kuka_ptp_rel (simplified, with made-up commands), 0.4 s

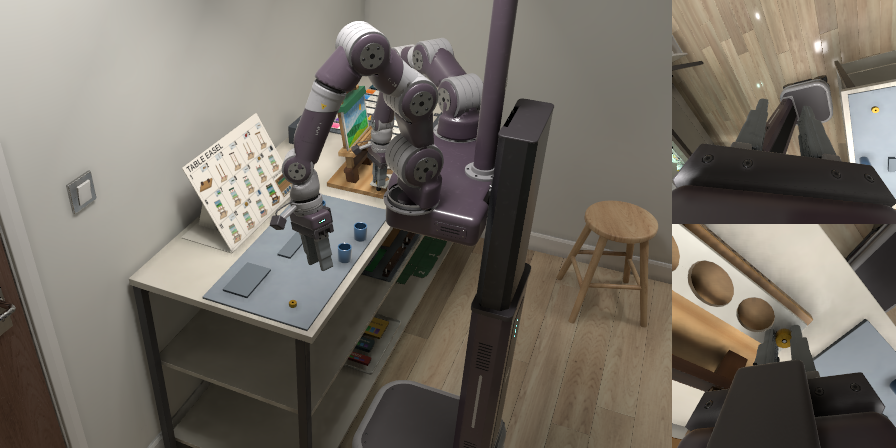R joints 40 70 31 60 3 18 86, 381 -456 855, 1 1 -100, -78 63 0, 20. L joints 47 7 25 124 -27 33 -142, 192 410 1160, -25 9 -96, 84 -47 -27, 40. Torso joints 911. Base. Camera -362 1557 2112, 34 -76 -56, -91 -41 0

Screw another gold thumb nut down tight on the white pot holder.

R: PTP_REL {A1 -0.18, A2 -0.40, A3 0.40, A4 0.45, A5 -0.58, A6 -0.81, A7 0.71}
R: GRIP(34.6)
